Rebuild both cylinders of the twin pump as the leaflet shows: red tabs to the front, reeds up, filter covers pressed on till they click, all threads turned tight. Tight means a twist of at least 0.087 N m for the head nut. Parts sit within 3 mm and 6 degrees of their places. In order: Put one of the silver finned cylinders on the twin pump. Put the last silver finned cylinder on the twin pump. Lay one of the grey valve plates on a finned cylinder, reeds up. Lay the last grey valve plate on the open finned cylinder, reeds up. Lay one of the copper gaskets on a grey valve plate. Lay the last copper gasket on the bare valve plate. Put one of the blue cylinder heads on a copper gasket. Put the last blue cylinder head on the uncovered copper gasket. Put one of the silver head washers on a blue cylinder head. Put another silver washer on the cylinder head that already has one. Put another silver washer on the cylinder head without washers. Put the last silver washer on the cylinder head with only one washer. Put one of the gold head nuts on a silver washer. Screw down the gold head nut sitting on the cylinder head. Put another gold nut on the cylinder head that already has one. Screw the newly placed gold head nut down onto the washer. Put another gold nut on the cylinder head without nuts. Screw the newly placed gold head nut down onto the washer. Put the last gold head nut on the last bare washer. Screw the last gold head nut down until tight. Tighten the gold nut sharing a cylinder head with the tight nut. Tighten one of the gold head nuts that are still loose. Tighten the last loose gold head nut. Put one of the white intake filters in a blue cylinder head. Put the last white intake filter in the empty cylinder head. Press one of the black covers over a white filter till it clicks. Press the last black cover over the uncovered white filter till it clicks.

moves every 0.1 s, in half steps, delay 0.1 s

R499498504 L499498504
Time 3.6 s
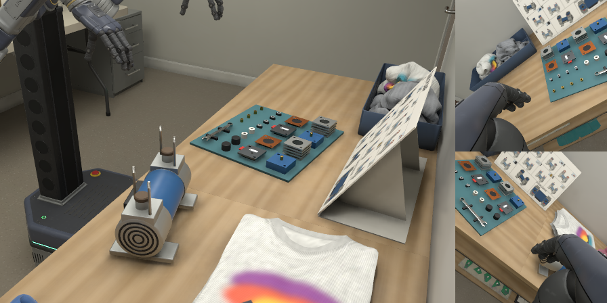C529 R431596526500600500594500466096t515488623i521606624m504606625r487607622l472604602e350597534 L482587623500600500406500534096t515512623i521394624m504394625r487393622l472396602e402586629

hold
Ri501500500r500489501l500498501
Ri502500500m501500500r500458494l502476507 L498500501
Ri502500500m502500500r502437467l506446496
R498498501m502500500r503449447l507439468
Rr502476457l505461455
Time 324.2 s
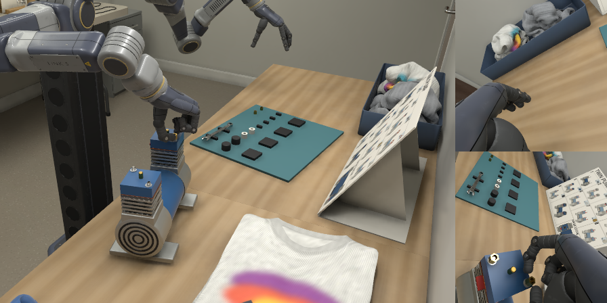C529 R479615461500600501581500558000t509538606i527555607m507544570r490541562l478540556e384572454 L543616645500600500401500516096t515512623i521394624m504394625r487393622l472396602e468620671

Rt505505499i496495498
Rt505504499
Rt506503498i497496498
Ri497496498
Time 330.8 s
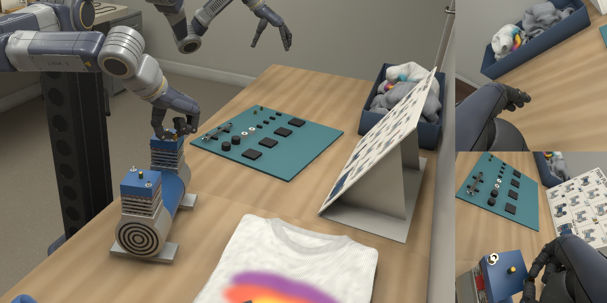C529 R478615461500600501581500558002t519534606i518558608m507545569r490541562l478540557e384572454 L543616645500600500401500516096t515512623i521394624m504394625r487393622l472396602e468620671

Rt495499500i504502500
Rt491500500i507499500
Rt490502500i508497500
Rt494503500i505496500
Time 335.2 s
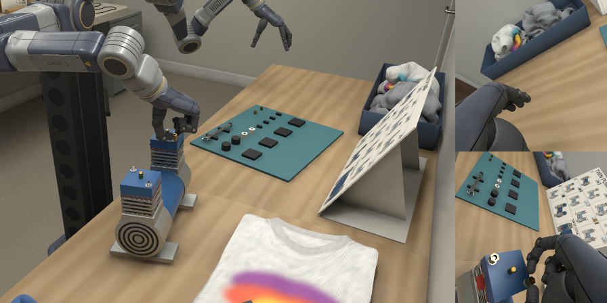C529 R479615461500600501581500558003t510534605i527558608m507545569r490541563l478540557e384572454 L543616645500600500401500516096t515512623i521394624m504394625r487393622l472396602e468620671

Rt505507499i496493498
Rt505507498i495493497
Rt505505499
Rt505505498i497495497
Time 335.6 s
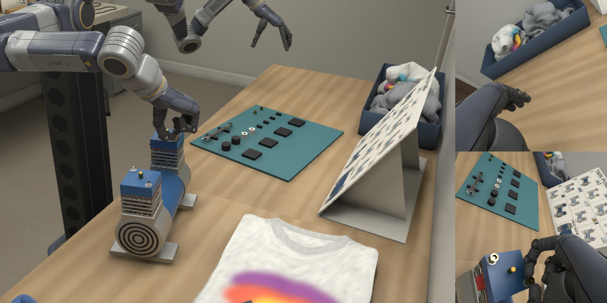C529 R478615461500600501581499558000t511537606i525554608m507545569r490541563l478540557e384572454 L543616645500600500401500516096t515512623i521394624m504394625r487393622l472396602e468620671

Rt506505497
Rt506505497i497495497
Rt506505497
Ri497495497
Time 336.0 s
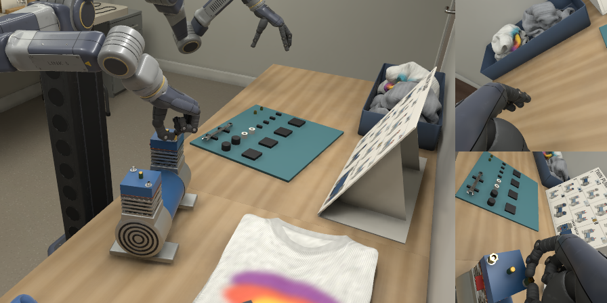C529 R479615461500600501581500558000t515536607i522555608m507545569r490541563l478540557e384572454 L543616645500600500401500516096t515512623i521394624m504394625r487393622l472396602e468620671

Rt505506497i498495497
hold
Rt504506497
Rt502499499i499502499
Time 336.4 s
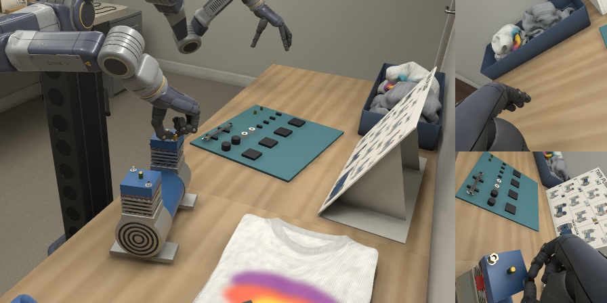C529 R479615461500600501581500558000t518535606i519556608m507545569r490541563l478540557e384572454 L543616645500600500401500516096t515512623i521394624m504394625r487393622l472396602e468620671

Rt502497499i499505499
Rt500497500
Rt496498500i503502500
Rt492500500i507499500
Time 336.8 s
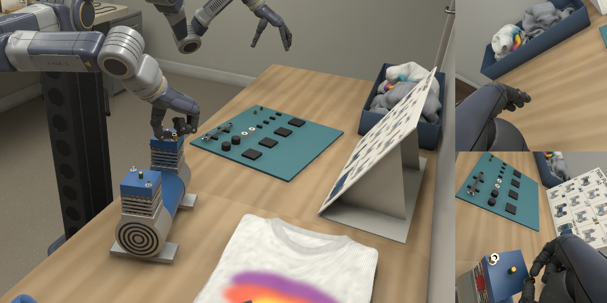C529 R478615461500600501581500559005t519533606i518560607m507545569r490541563l478540557e384572454 L543616645500600500401500516096t515512623i521394624m504394625r487393622l472396602e468620671

Rt491502500i509497500
Rt493503500i506496500
Rt498504500i501495500
Rt503506499i497493499
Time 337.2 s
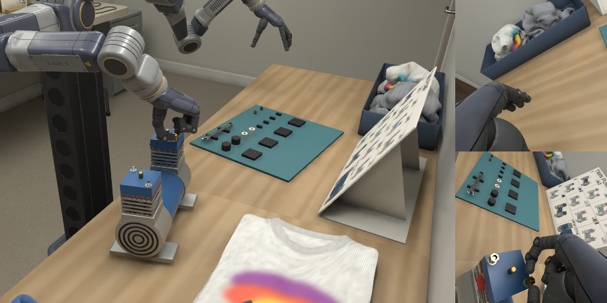C529 R479615461500600501581500558001t509535606i527557608m507545569r490541563l478540557e384572454 L543616645500600500401500516096t515512623i521394624m504394625r487393622l472396602e468620671

Rt505507498i495492497
Rt505505499
Rt505505498i497495497
Rt505505498i497495497
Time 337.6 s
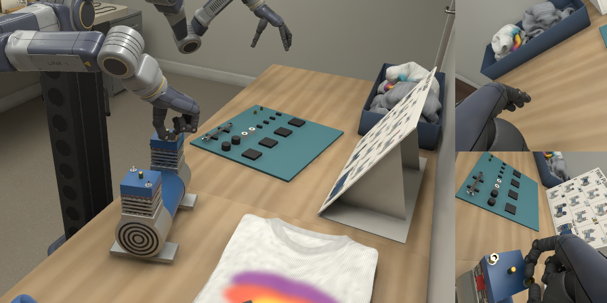C529 R479615461500600501581499558000t512536607i525554608m507545569r490541563l478540557e384572454 L543616645500600500401500516096t515512623i521394624m504394625r487393622l472396602e468620671

Rt506505497
Rt506505497i497495497
Rt506505497i497495497
Ri497495497
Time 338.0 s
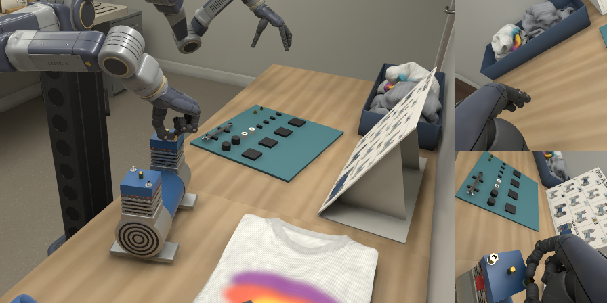C529 R479615461500600501581500558000t515536607i523555609m507545569r490541563l478540557e384572454 L543616645500600500401500516096t515512623i521394624m504394625r487393622l472396602e468620671

Rt505506497
hold
Rt502499499i499501499
Rt502498499i499504499
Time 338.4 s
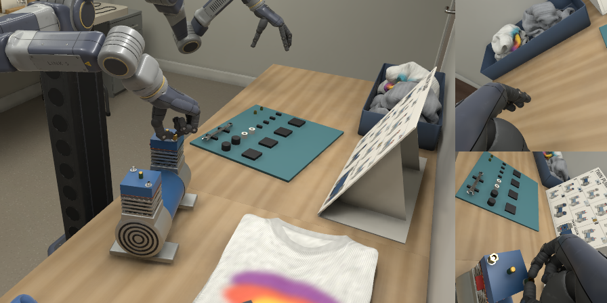C529 R479615461500600501581500558000t518535606i519556609m507545569r490541563l478540557e384572454 L543616645500600500401500516096t515512623i521394624m504394625r487393622l472396602e468620671

Rt501497499i499505499
Rt498498500i501503500
Rt493500500i505501500
Rt490501500i508498500
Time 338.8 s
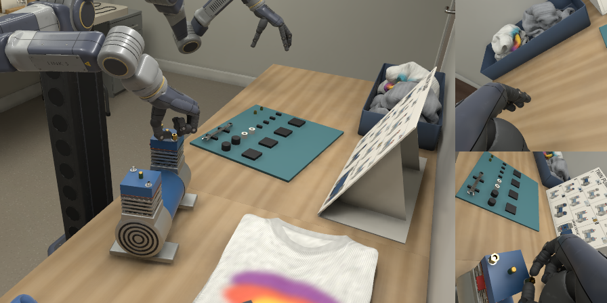C529 R478615461500600501581500558005t518532605i519560608m507545569r490541563l478540557e384572454 L543616645500600500401500516096t515512623i521394624m504394625r487393622l472396602e468620671

Rt491502500i508497500
Rt496503500i503495499
Rt502505500i499493499
Rt505507499i496492498
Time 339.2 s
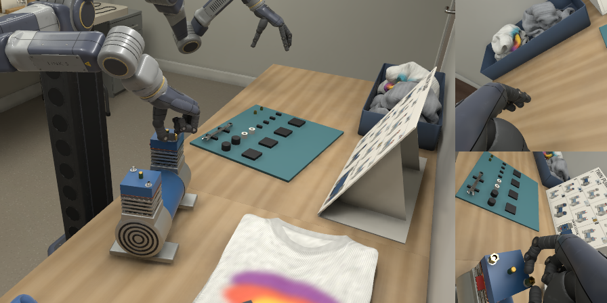C529 R479615461500600501581500558000t509535605i527556607m507545569r490541563l478540557e384572454 L543616645500600500401500516096t515512623i521394624m504394625r487393622l472396602e468620671

Rt506506499i496494498
hold
hold
Rt505505497i496495497
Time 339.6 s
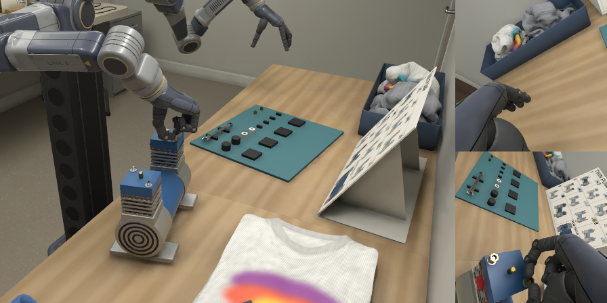C529 R479615461500600501581499558000t512536607i525554608m507545569r490541563l478540557e384572454 L543616645500600500401500516096t515512623i521394624m504394625r487393622l472396602e468620671

Rt505505497
Rt506505497
Rt506505497i498495497
hold
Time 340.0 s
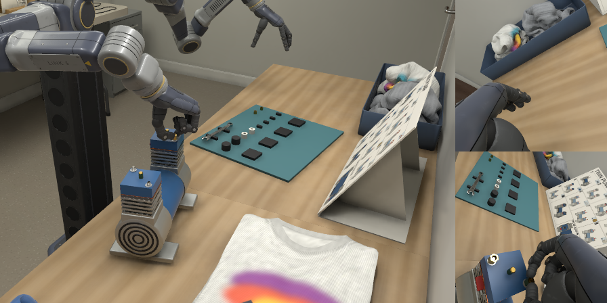C529 R479615461500600501581500558000t515535606i521555609m507545569r490541563l478540557e384572454 L543616645500600500401500516096t515512623i521394624m504394625r487393622l472396602e468620671

hold
Rt502500499i499500499
Rt502499499i499503499
Rt502497499i499505499
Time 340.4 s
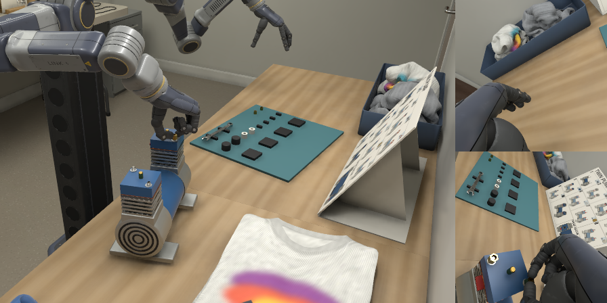C529 R479615461500600501581500558001t519535606i519557608m507545569r490541563l478540557e384572454 L543616645500600500401500516096t515512623i521394624m504394625r487393622l472396602e468620671

Rt500498500
Rt496499500i504502500
Rt491501500i507499500
Rt490502500i508497500
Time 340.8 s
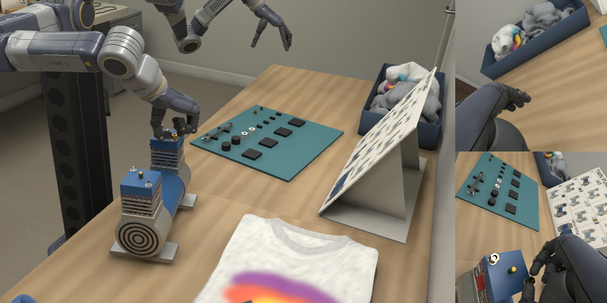C529 R478615461500600501581500558005t515533605i522560608m507545569r490541563l478540557e384572454 L543616645500600500401500516096t515512623i521394624m504394625r487393622l472396602e468620671

Rt494502500i505496500
Rt499504500i500494499
Rt504506499i497492498
Rt505508498i496492497
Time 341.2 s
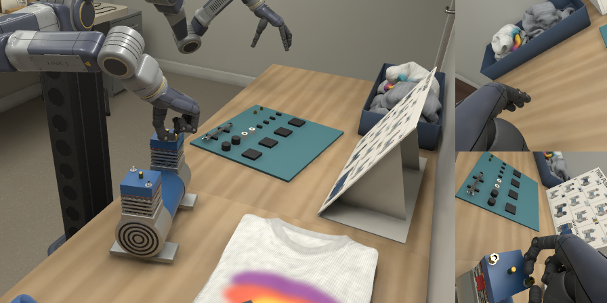C529 R479615461500600501581500558000t510536606i526554607m507545569r490541563l478540557e384572454 L543616645500600500401500516096t515512623i521394624m504394625r487393622l472396602e468620671

Rt505505499i497495498
Rt505505498
Ri496496498
Rt506505497i496496497
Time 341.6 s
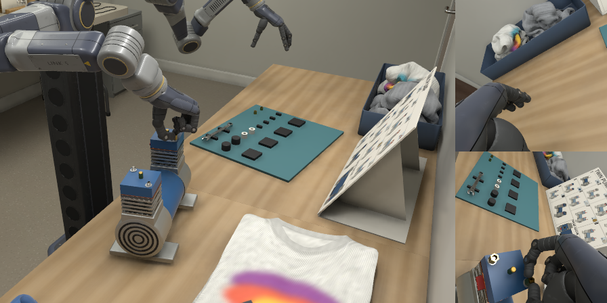C529 R478615461500600501581499558000t512536607i525554608m507545569r490541563l478540557e384572454 L543616645500600500401500516096t515512623i521394624m504394625r487393622l472396602e468620671

Rt506505497i496496497
Rt506505497
Ri498495497
Rt504506497
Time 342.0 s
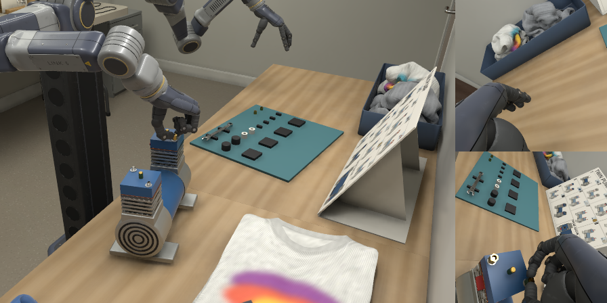C529 R479615461500600501581500558000t517535606i521555609m507545569r490541563l478540557e384572454 L543616645500600500401500516096t515512623i521394624m504394625r487393622l472396602e468620671

hold
Rt502499499i499502499
Rt502498499i499504499
Rt501497500i499505500
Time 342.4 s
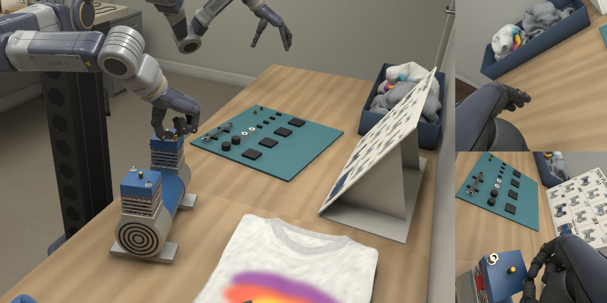C529 R479615461500600501581500558001t519535606i519557608m507545569r490541563l478540557e384572454 L543616645500600500401500516096t515512623i521394624m504394625r487393622l472396602e468620671

Rt497498500i502503500
Rt493500500i506500500
Rt490501500i508497500
Rt492502500i506496500
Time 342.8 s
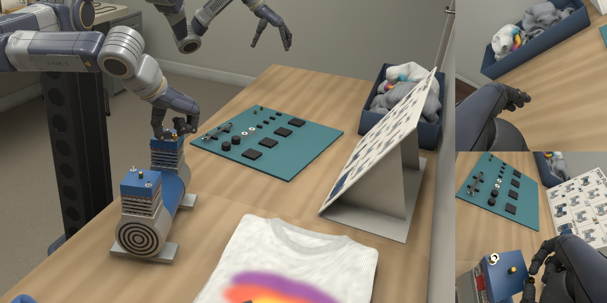C529 R479615461500600501581500558004t513533605i525559608m507545569r490541563l478540557e384572454 L543616645500600500401500516096t515512623i521394624m504394625r487393622l472396602e468620671

Rt497503500i502495499
Rt502506499i498494498
Rt505508498i496492497
Rt505505499i496494498
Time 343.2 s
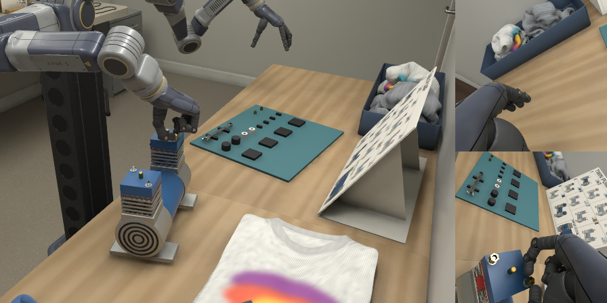C529 R479615461500600501581500558000t511537606i526554607m507545569r490541563l478540557e384572454 L543616645500600500401500516096t515512623i521394624m504394625r487393622l472396602e468620671

hold
Rt505505498
Rt505505497i496496497
Rt505505497
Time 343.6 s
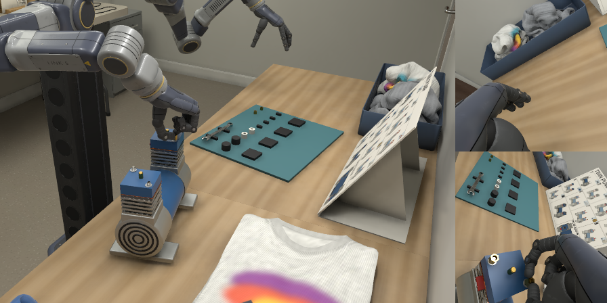C529 R479615461500600501581499558000t513536607i525554608m507545569r490541563l478540557e384572454 L543616645500600500401500516096t515512623i521394624m504394625r487393622l472396602e468620671

Rt506505497
Ri498495497
Rt504506497
Rt504506497
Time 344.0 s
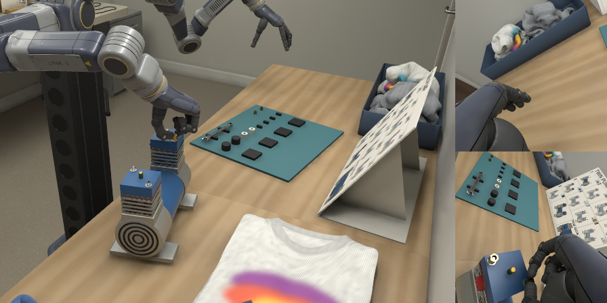C529 R479615461500600501581500558000t517535606i520556608m507545569r490541563l478540557e384572454 L543616645500600500401500516096t515512623i521394624m504394625r487393622l472396602e468620671

Rt502499500i499500500
Rt502498499i499503499
Rt502497499i499505499
Rt499498500i501504500
